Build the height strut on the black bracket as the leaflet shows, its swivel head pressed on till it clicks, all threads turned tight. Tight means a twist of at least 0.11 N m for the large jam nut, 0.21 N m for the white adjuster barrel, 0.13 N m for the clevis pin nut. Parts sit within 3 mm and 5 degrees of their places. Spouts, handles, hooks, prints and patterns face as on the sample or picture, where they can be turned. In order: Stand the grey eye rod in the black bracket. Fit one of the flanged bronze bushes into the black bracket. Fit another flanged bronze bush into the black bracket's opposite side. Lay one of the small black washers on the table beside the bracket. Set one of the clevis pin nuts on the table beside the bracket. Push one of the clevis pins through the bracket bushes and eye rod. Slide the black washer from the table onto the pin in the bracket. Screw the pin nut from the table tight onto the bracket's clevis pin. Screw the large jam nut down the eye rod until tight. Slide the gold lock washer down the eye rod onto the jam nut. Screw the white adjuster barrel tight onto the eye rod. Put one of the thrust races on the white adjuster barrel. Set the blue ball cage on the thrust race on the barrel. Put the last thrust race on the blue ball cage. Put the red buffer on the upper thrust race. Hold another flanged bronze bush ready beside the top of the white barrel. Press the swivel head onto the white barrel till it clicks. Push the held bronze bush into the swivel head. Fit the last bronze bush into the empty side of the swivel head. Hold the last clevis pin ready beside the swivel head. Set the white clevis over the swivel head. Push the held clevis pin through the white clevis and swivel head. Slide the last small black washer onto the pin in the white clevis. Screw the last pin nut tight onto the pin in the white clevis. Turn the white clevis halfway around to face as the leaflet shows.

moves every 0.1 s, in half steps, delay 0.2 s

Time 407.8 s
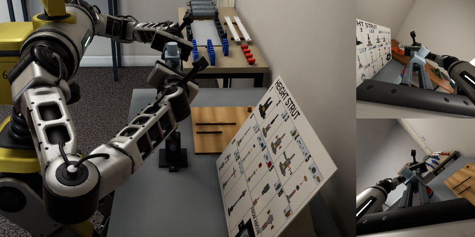C528 R497593502498500600579561501016e459601388 L497593518502500400404471498017e452607628

R500502500499500608500 L500502500501500390500
R500502500499500610500 L502502499501500390500
R500502500499498610500e507472497 L502502499501500392500e496534478
R500502500499498608500 L502502499501500392500
R500502500498500606500 L502502499502500394500
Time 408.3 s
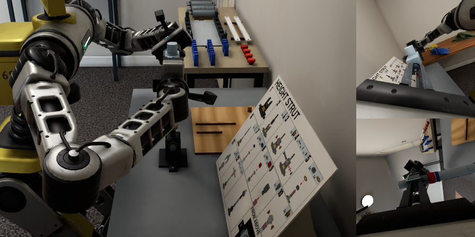C528 R498593502499500600487599500016e460594386 L497593518502500400427568498017e451617623

R500502500500500588500 L502502499501500414500
R500502500498498563500 L502502499500500438500
R500502500500498532500 L500502500500500466500
R500502500500500511500
hold
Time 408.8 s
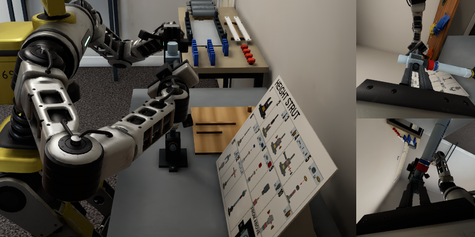C528 R498593502499500600418558499016e461589386 L497593518501500400499600500017e450626617

R500502500
L502500499501500502509
hold
R500502500500500494500 L500500500501500508500
R500502500499500475500 L500500500499500526500
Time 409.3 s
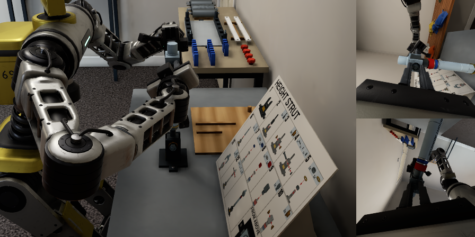C528 R497593502499500600413549499016e461589386 L497593518501500400509600500026e450626617

R502502499500500449500 L500500500499500548500
R502500499500500421500 L500500500499500575500e503468525
R502500499500500399500 L499498498499500599500
R500500500501500390500 L500500500500500607500
R500500500501500390500 L500500500499500608500
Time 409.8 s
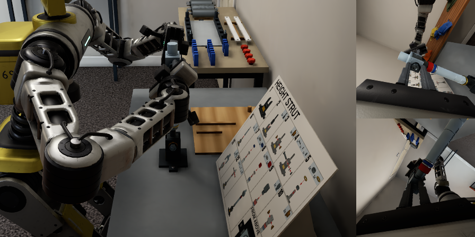C528 R498593502499500600436577499016e461591386 L497593517502500400473596499026e450622620

R501500502501500390500 L500500500499500608500
R501500502501500390500 L498500501499500610500
R500500500501502392500e494518502 L501500502499500610500
R500500500501500392500 L500500500499500608500
R500500500501500390500 L500500500499500608500
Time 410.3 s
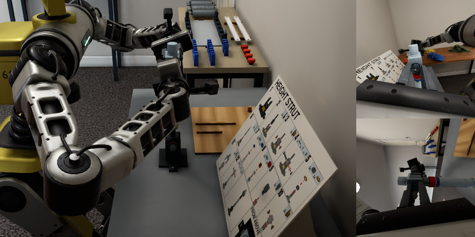C528 R498593502498500600535594500016e459597387 L497593517501500400403526499026e452612626

R500500500501500390500 L500500500499500610500
R499500498501500392500 L500500500499500610500e507462512
R500500500501500392500 L500500500499500608500
R500500500503500392500 L500500500500500607500
R498500501503500392500e494530511 L500500500501500609500
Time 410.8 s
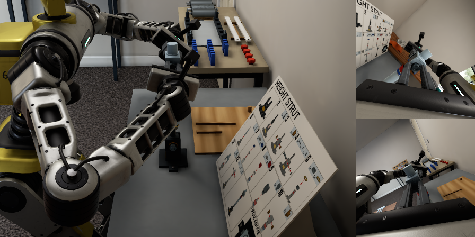C528 R497593502498500600598518502016e458604389 L497593517501500400429429499026e453603630

R498500501501500390500 L500500500499500610500
R498500501501500390500 L500500500499500608500
R500500500501500392500 L500500500499500608500
R500500500501500397500 L500500500500500605500
R500500500501500414500 L500500500499500586500
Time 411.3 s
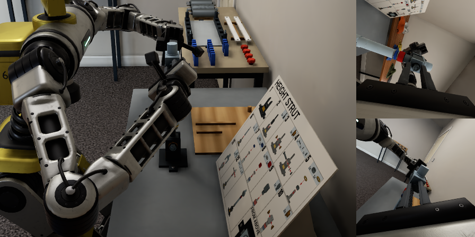C528 R497593502498500600565424501016e456613392 L497593517502500400525403501026e455595631

R500500500502500437500 L500500500500500562488
R500500500502500465500 L500500500500500532500
R498500501500500494500 L500500500500500504500
R500500500499500524500 L500500500501500476500
R500500500500500549500e503476486 L500500500500500451500
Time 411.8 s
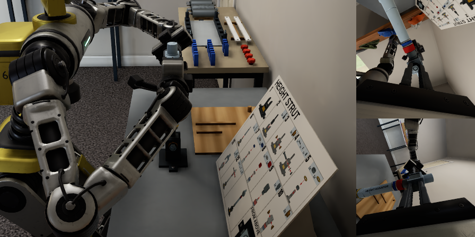C528 R497593502499500600500400500016e455622397 L497593517502500400581442501017e455591632

R500500500500500577500 L500500500500500423500
R500500500499500599500 L500500500501500401500
R500500500499500608500 L500500500500500395500
R500498500499500610500 L500500500501500392500
R500500500499500610500 L499500498501500390500
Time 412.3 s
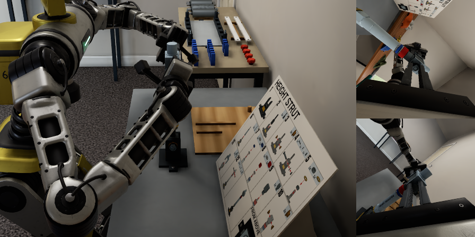C528 R497593502498500600553415501016e456615393 L497593517502500400538408500017e455595631

R502500499499500608500e509462484 L499502498501500390500e496522495
R502500499499500608500 L500502500501500392500
R502500499499500610500 L500502500501500392500
R502500499499500610500 L500502500501500392500
R502500499499500608500 L500502500501500390500
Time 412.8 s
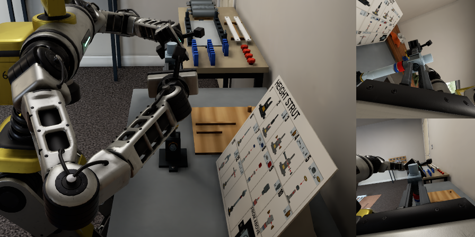C528 R497593502498500600600493502016e458605389 L497593517502500400448415499017e454602630

R500500500499500608500 L500504500501500390500
R500500500499500610500 L500504500501500392500
R500502500499500610500 L500504500501500392500e496530484
R500502500499500608500 L502504499501500392500
R500502500499500608500 L502504499503500392500
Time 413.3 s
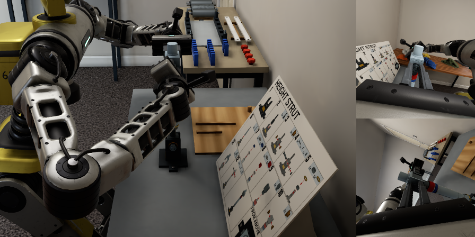C528 R497593502499500600547588501016e459598387 L497593517502499400401512498017e452611626

R500502500499498610500 L502504499503500392500
R500502500499498610500 L502502499501500390500
R500502500500500605500e506472498 L502502499500500395500
R500502500499500586500 L502502499501500414500
R500502500498498563500 L502502499502500437500
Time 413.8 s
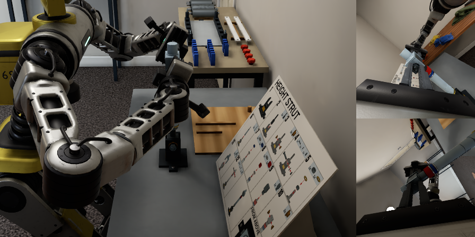C528 R498593502499500600448585500016e460592386 L497593517501500400460592499017e451622620

R500502500499498537500 L502502499502500465500
hold
L500502500499500498505
R500502500
hold
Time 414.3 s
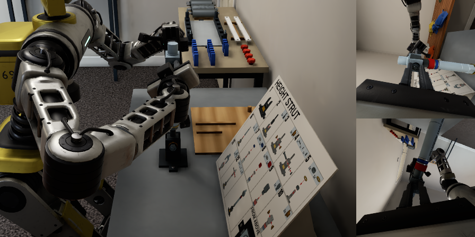C528 R498593502499500600414550499016e461588386 L497593517501500400509600500018e450627616

hold
L500500500500500500500
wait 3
L500502500501500502510
R500502500500500494500 L500502500502500510509
R500502500499500464500 L499500498499500537500
